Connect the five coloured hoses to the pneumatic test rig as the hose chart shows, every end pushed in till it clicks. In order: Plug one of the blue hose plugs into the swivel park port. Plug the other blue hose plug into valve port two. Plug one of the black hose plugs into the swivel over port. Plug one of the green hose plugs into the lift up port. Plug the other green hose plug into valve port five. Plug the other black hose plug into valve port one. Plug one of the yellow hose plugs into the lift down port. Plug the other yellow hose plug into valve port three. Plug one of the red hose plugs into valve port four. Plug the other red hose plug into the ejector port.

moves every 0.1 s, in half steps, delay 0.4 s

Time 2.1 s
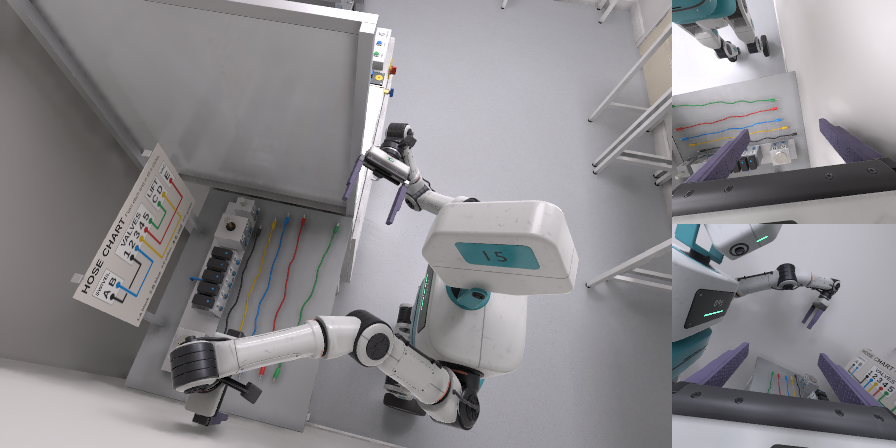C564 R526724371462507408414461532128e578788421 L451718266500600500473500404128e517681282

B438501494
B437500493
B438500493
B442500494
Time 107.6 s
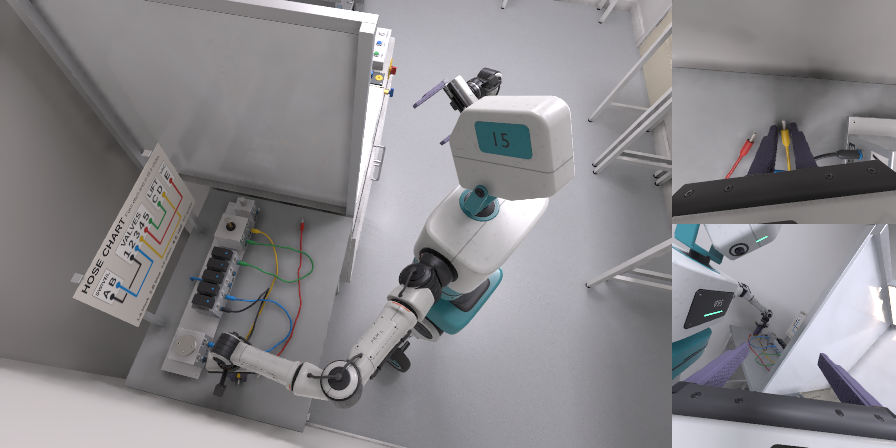C564 R574723446423507437439461569128e645788465 L431810276492598483400492502023e506728265

L499500518482500501500
L498502512486500501500
L500502506
hold
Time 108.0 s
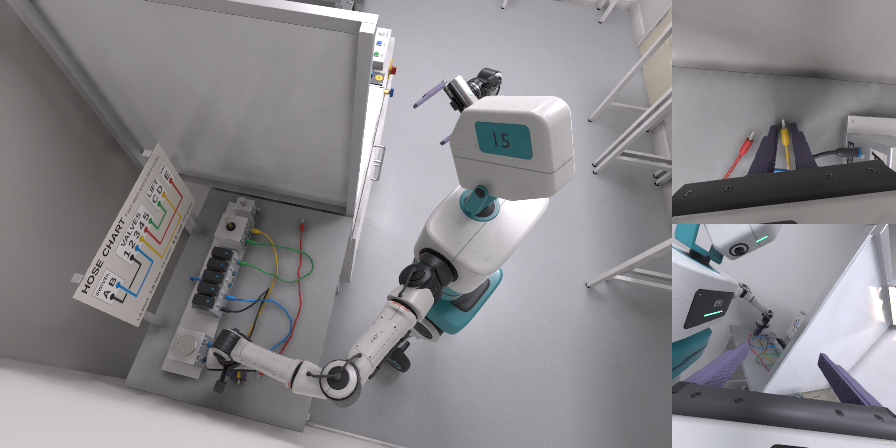C564 R574723446423507437440461569128e645788465 L430810277492597479400492502023e505728266

hold
L500500500500500500477
hold
hold
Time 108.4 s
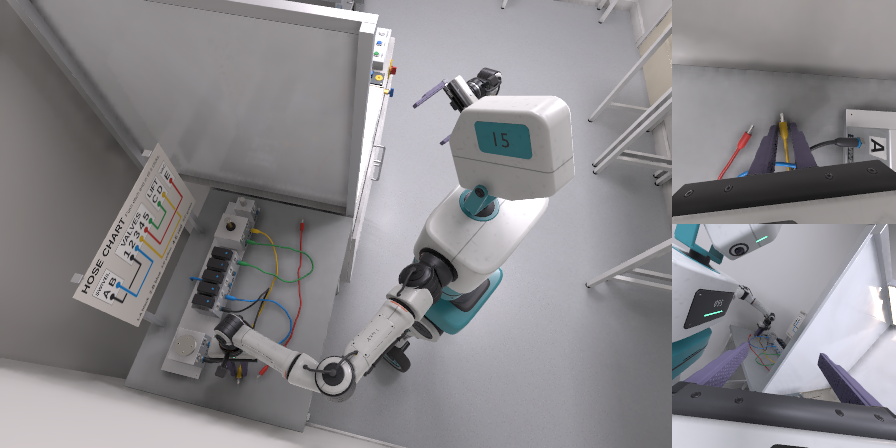C564 R574723446423507437439461569128e645788465 L430810279491595471400492503023e503731268

hold
hold
hold
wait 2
L508488500
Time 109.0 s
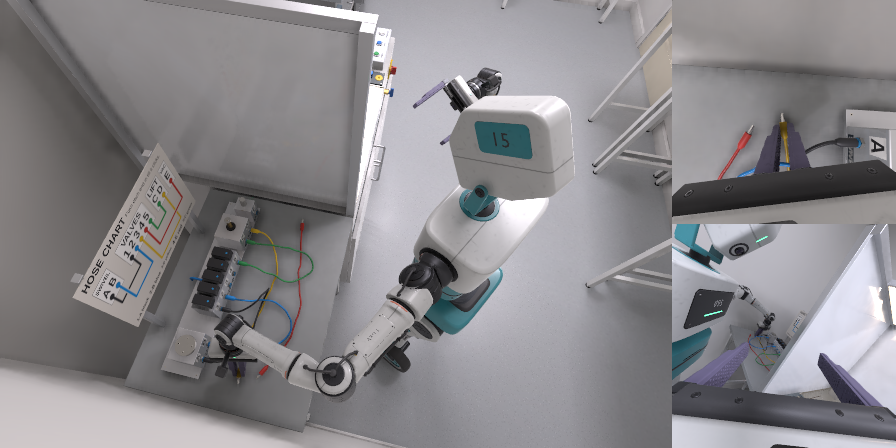C564 R574723446423507437439461569128e645788465 L430810279491595471400492503013e503731268

L516476499500504500500
L522470503500514500500
L528470507500526498500
L538470513500532498500
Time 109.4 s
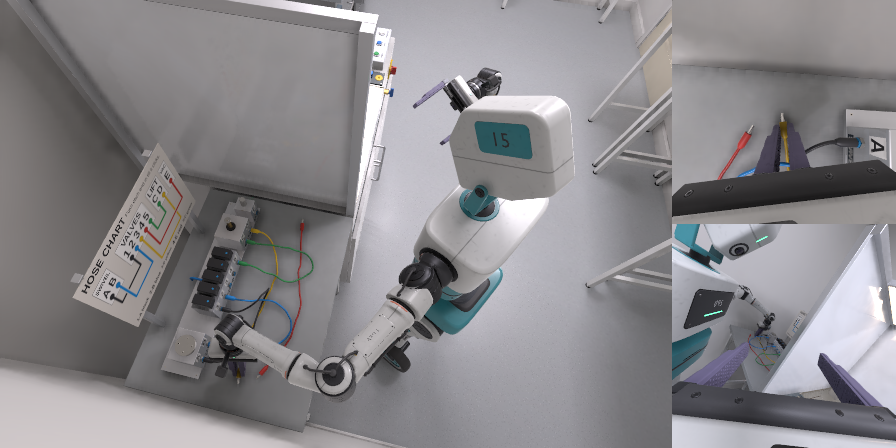C564 R574723446423507437439461569128e645788465 L430810279491595471400492503012e503731268

L545468518502534498500
L549468522502536496500
L551472526500536496500e541478478
L549476532500536498500
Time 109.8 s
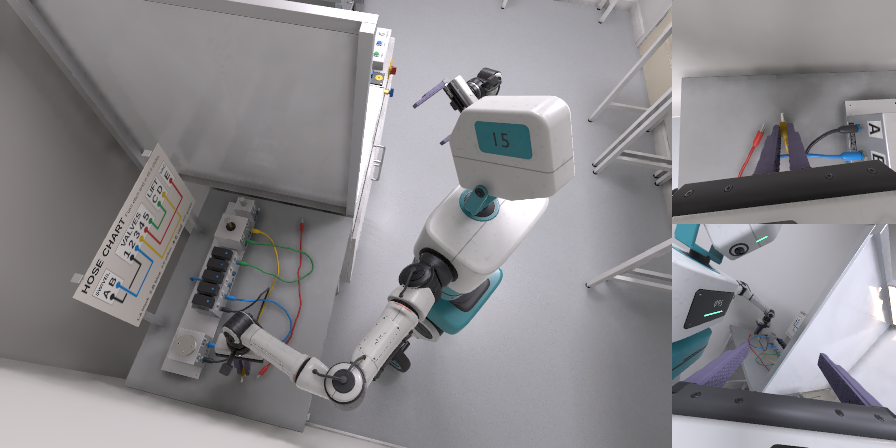C564 R574723446423507437439461569128e645788465 L436803280487595472402492517012e508726264

L545478536500536498500
L542478542500536496500
L536482547500536496500
L528486549500536498500
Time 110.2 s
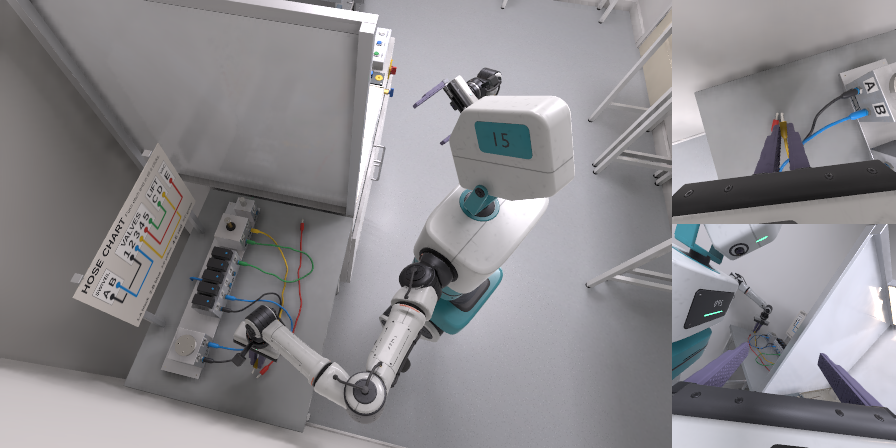C564 R574723446423507437439461569128e645788465 L447797286481595476410493544012e518719258

L520488551500536498500
L512492556498536498500
L504496558498536498500
L494498560500536498500
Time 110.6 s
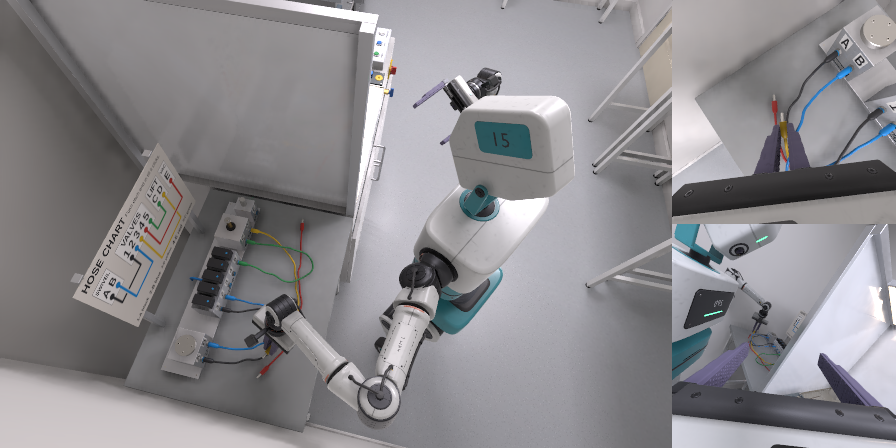C564 R574723446423507437439461569128e645788465 L456792295477595481426495567012e524715256

L486500563500536500500
L476504563500536500500
L468506561500536500500
L462508559500536500500
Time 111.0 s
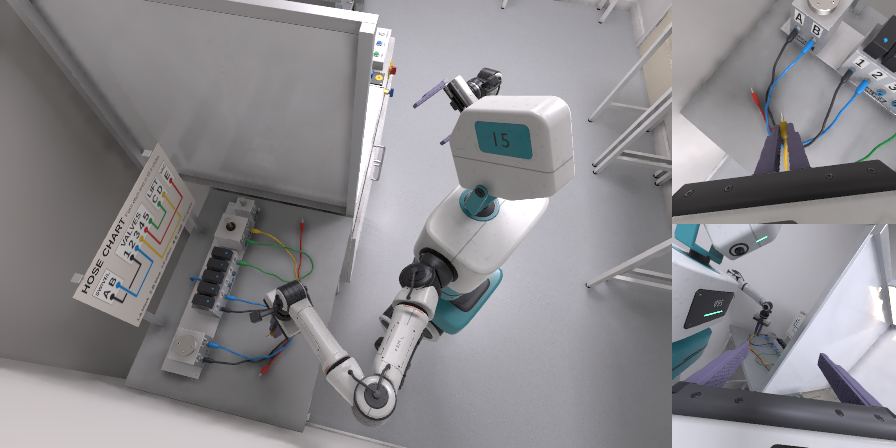C564 R574723446423507437439461569128e645788465 L458790307473595487448497585012e522716256

L456512560498536500500
L450514558498536500500
L448514554500536502500
L446516550500536502500
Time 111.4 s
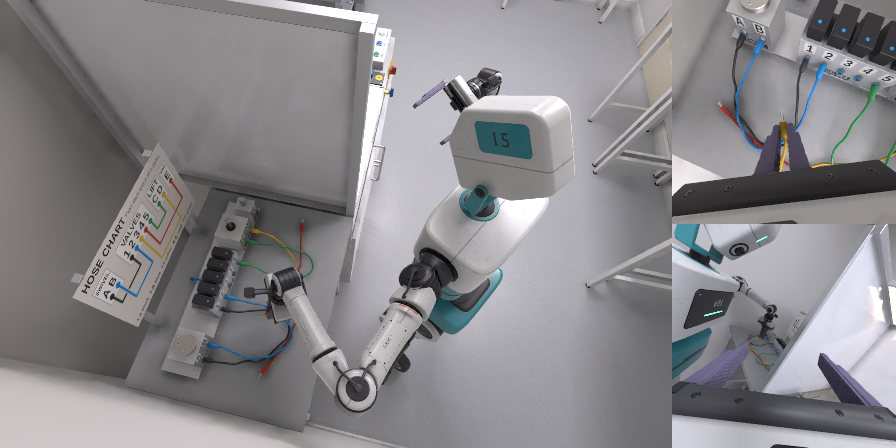C564 R574723446423507437440461569128e645788465 L452791321471596495473497596012e513722261

L446518544498536502500
L449518538498530502500
L453516528500522502500
L463514519500512502500
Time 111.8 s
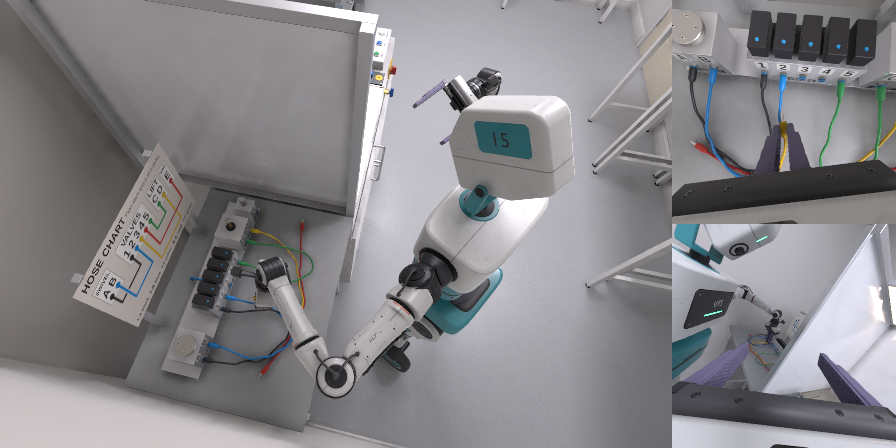C564 R574723446423507437440461569128e645788465 L441794334471596501501499600012e502730268

L474512511500504502500
L486506505
hold
L500500500
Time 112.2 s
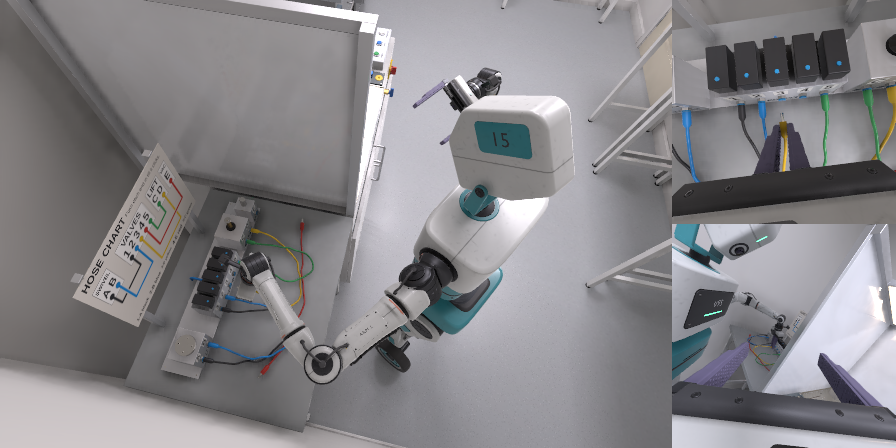C564 R574723446423507437440461569128e645788465 L431798341472596506521500598012e495737276

hold
hold
L496500500
L492500502500502500500
L488500502
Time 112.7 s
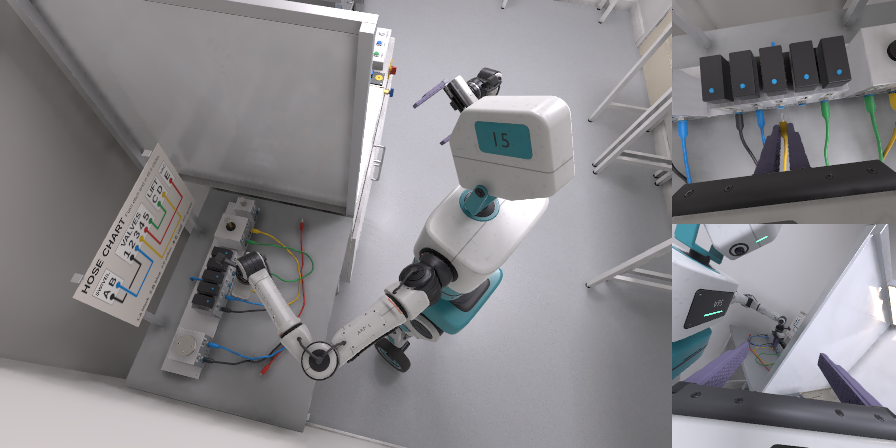C564 R574723446423507437440461569128e645788465 L428800343471596507522500598012e494739279

L488500502
L490500502
L490500502
L490500502
L488500504
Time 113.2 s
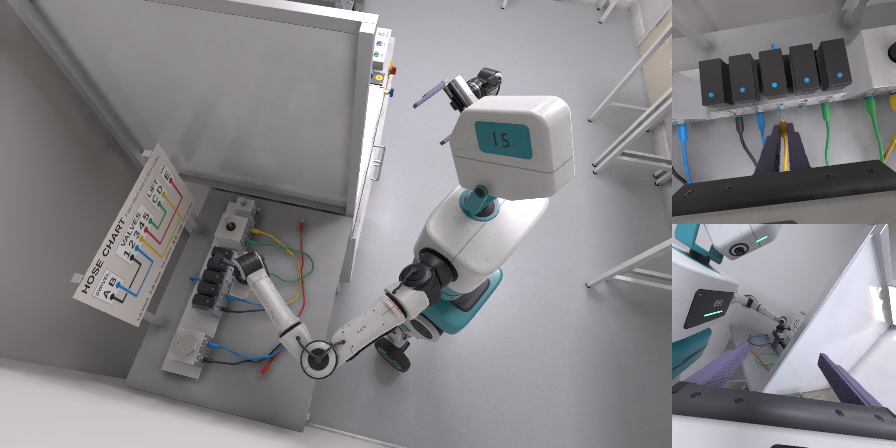C564 R574723446423507437440461569128e645788465 L427800343471596507523500597012e493740280

L486500505
L484500505e494498508
L484500505
L482502505
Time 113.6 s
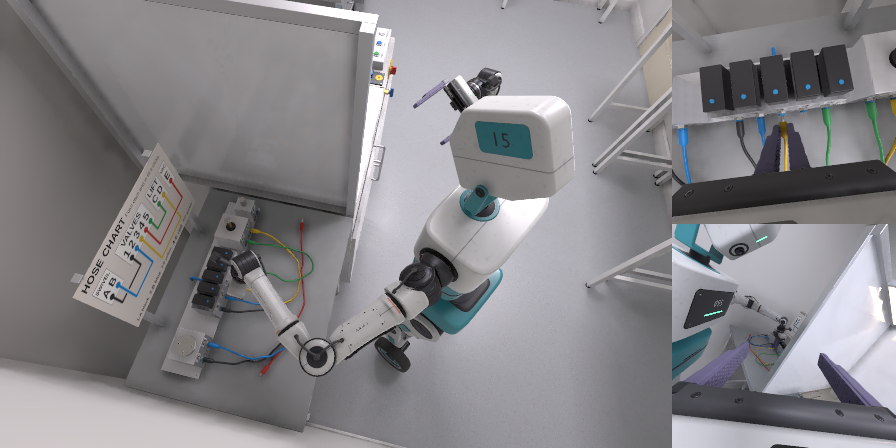C564 R574723446423507437440461569128e645788465 L425800343472596507523500597012e492741281

L480502505
L478500505
L482500505
hold
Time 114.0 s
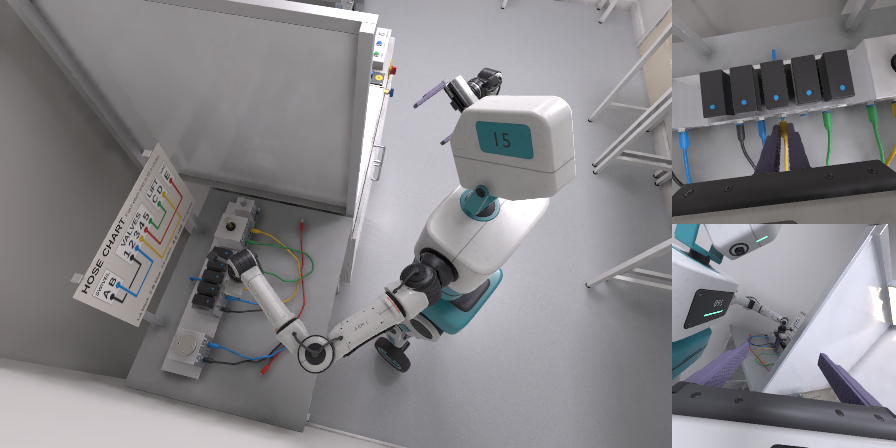C564 R575723446423507437440461569128e645788465 L423800344473596506523500597012e491741283

hold
L490500502
L498500502
L502500500
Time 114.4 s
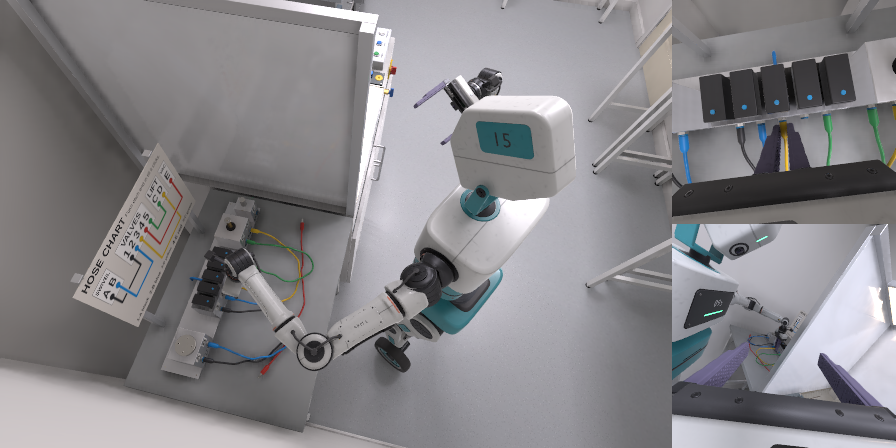C564 R575723446423507437440461569128e645788465 L422800344473596506523500597012e490742285

L506500500
hold
L506500500
hold
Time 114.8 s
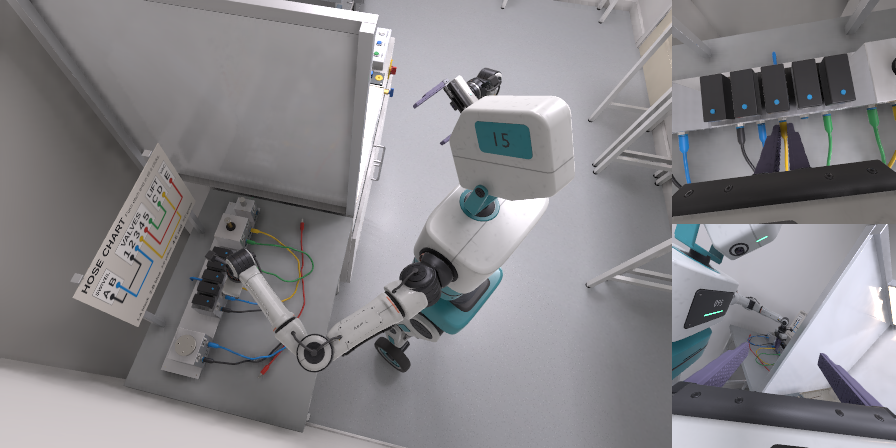C564 R574723446423507437440461569128e645788465 L422800344472596506523500597012e491741284

hold
L504500500500500498516
L502500500
hold
hold
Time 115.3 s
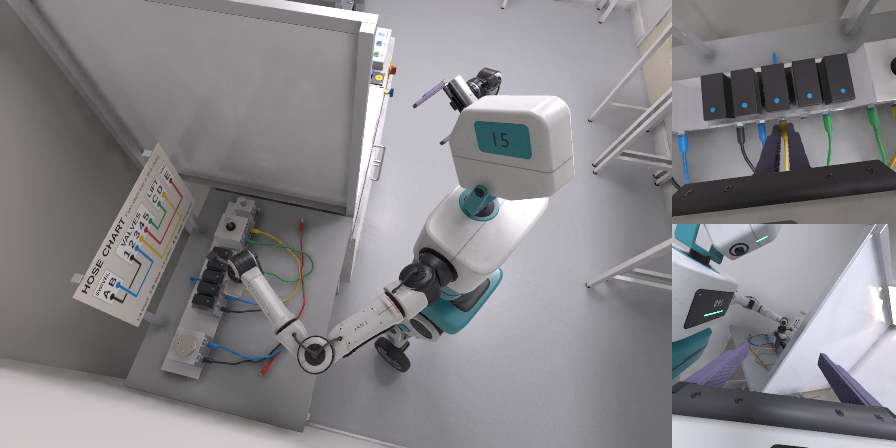C564 R574723446423507437439461569128e645788465 L422800344470595507523500597012e491741283

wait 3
L506488496
L514476491500498500500
L521468481500488500500
L525468469500478500500
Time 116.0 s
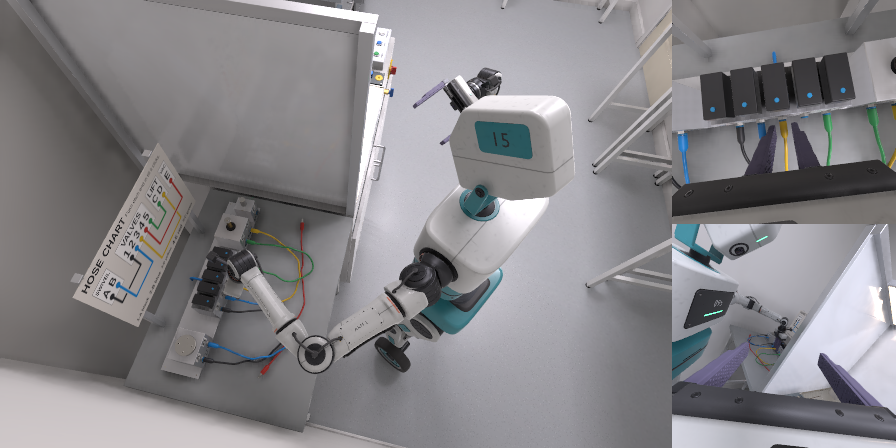C564 R574723446423507437439461569128e645788465 L422800344471596507523500597028e491741283

L530472453500470500500
L536474441502466500500
L539478430502464502500
L539482424500464500500
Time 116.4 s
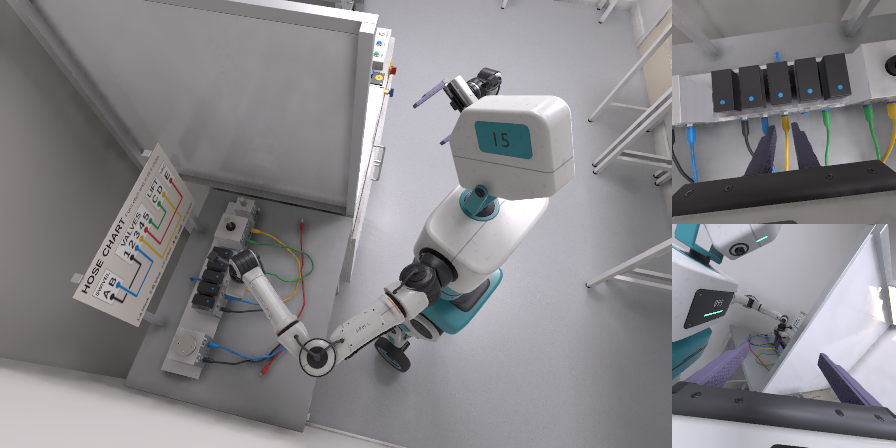C564 R574723446423507437439461569128e645788465 L425795342471595506519500598028e493739280

L541490418500464500500
L543494414500464500500e558462454
L543498414500464500500
L541502416500466500500
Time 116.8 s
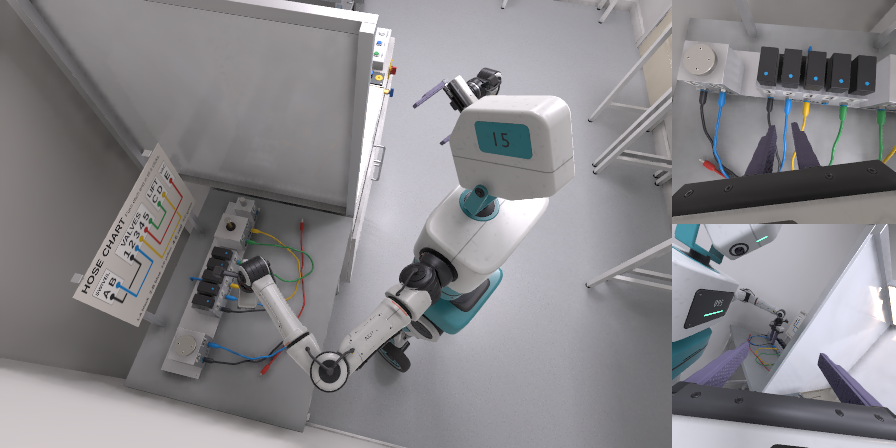C564 R574723446423507437439461569128e645788465 L432789329469595499494499600028e500732271

L539508419500466500500
L537512423500464500500
L531516431500464500500
L526518439500466502500
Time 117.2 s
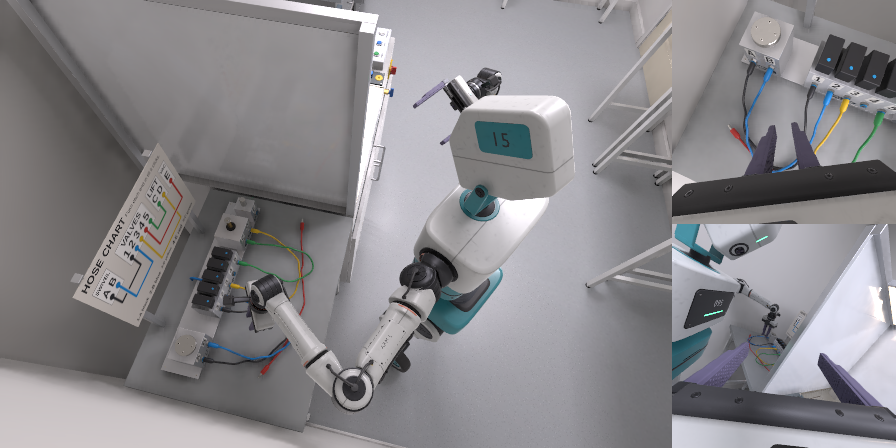C564 R574723446423507437439461569128e645788465 L442788310469595491466498594028e513723261

L518520449500468502500
L511520464500470500500
L503518476500480500500
L499514486498490500500
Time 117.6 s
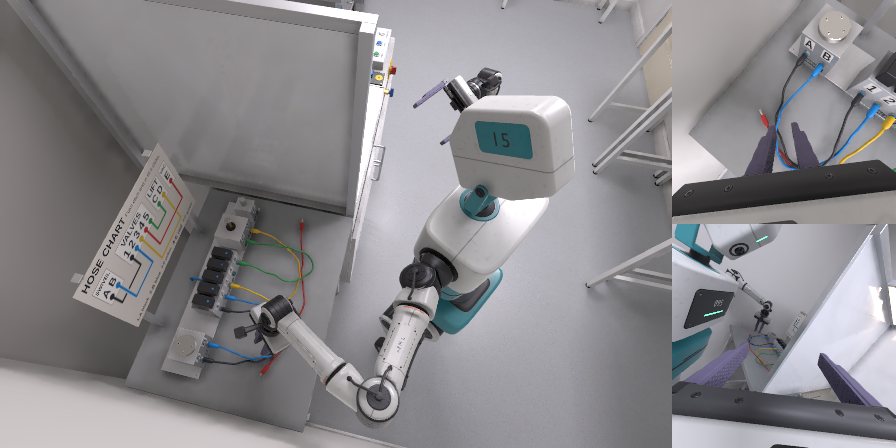C564 R574723446423507437439461569128e645788465 L449790293472595484442497582028e524716255

L500506494
L500502500500498500500
hold
hold
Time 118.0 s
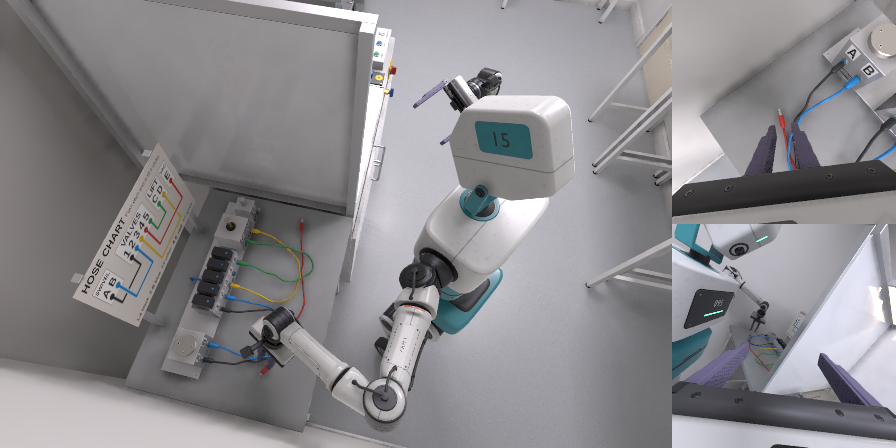C564 R574723446423507437439461569128e645788465 L452795285475594478427496568028e527714254

L494498490500500500492
L487498480500498500500
L487508478500494500500
L489522484500494500500
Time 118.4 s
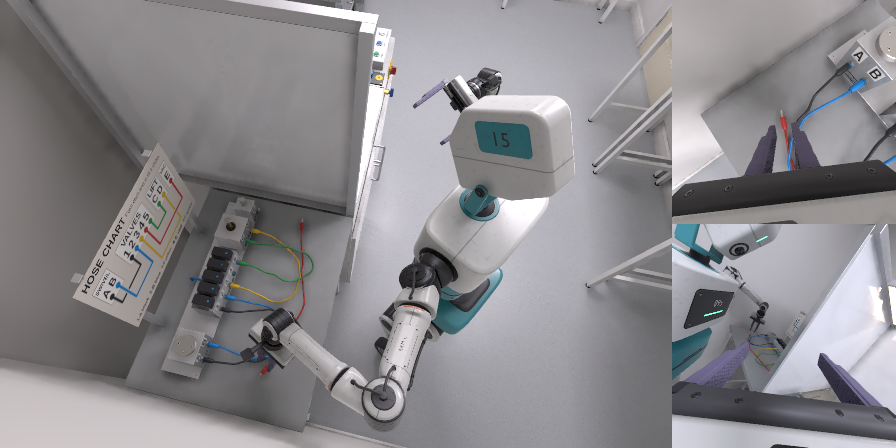C564 R574723446423507437439461569128e645788465 L452796284475594477425496566028e526714255

L492532490500496502500
L496536496500498502500
L500534498
L498530500e492514500
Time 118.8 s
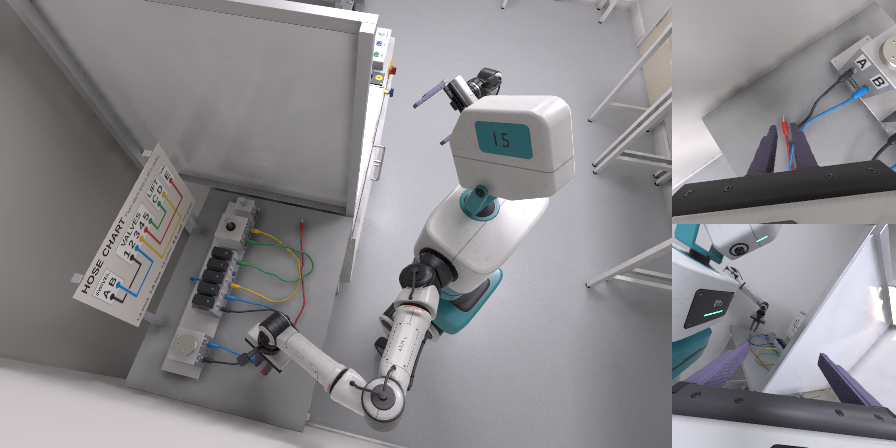C564 R574723446423507437440461569128e645788465 L450796281476594477424496564020e526714255

L498528502e490512502
L500524502e492506502
L504520502
L504514506
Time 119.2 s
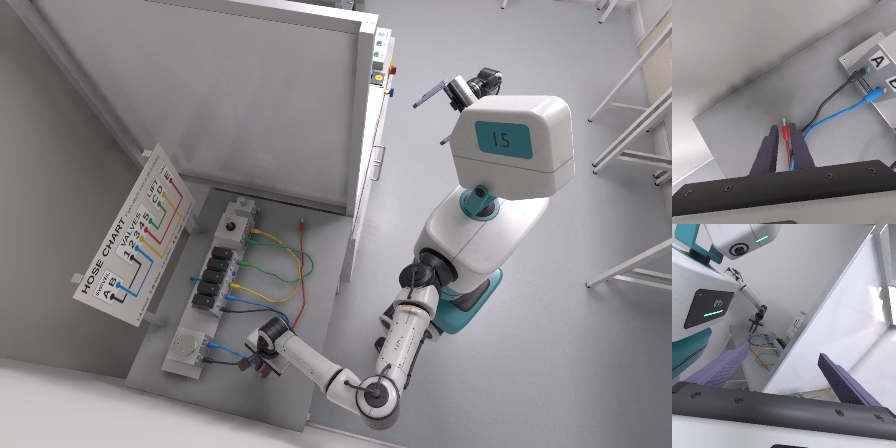C564 R574723446423507437439461569128e645788465 L449803279476594477422496563020e524715256

L504508508
L504504508
hold
hold
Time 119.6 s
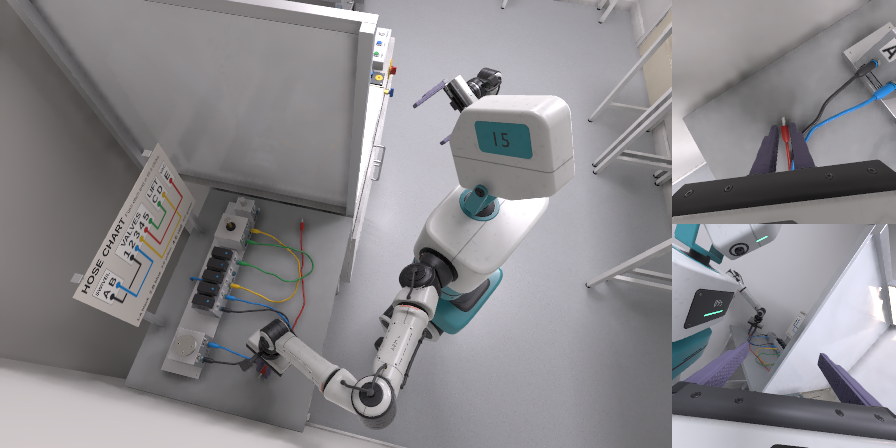C564 R574723446423507437439461569128e645788465 L449809280476594477422496563020e522717256

L500500500500500500480
hold
hold
hold
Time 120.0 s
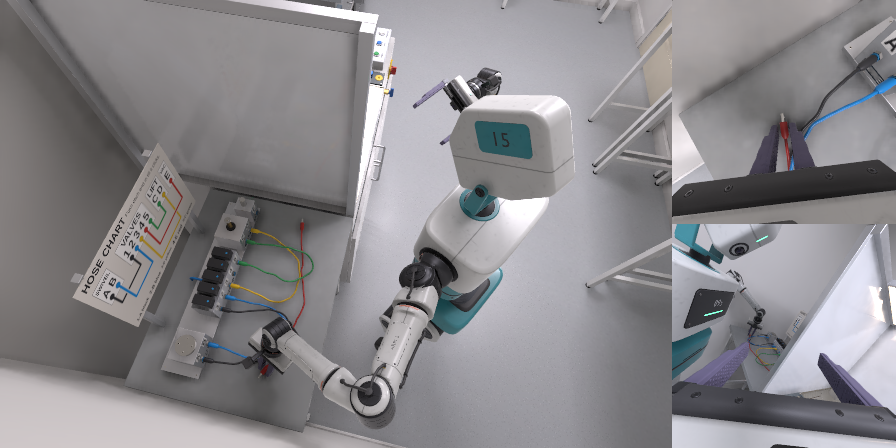C564 R574723446423507437439461569128e645788465 L450810281476594477422496563020e522717256

hold
hold
hold
hold
L510490500
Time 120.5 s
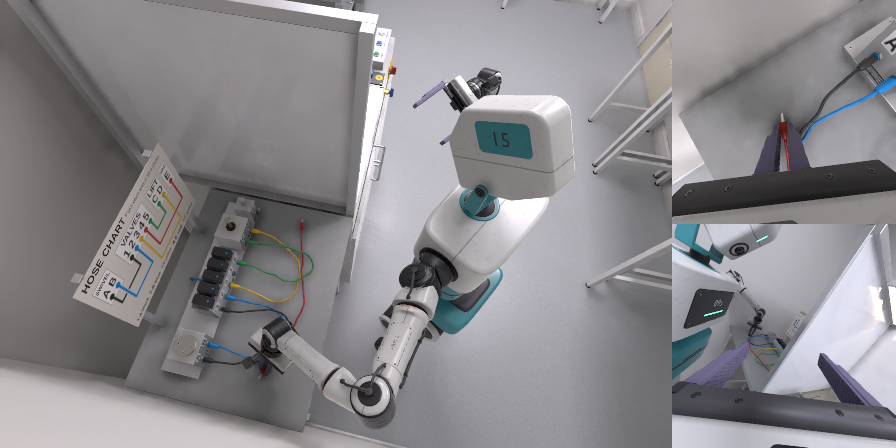C564 R574723446423507437439461569128e645788465 L450810281476594477422496563012e522717256

L522476499500502500500
L536462507500514500500
L547456518500526498500
L553454532500534498500
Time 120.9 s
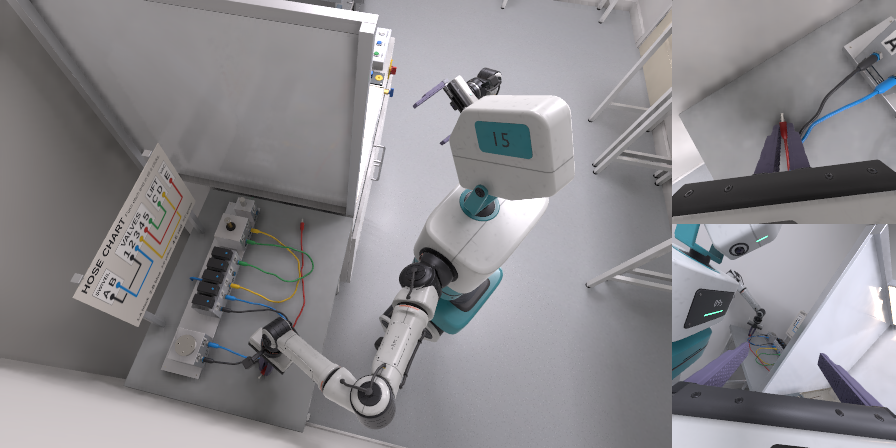C564 R574723446423507437439461569128e645788465 L450810281476594477422496563012e522717256

L554454548500536498500
L546458564500536498500
L535466575498536498500e506502498
L515474585498536498500
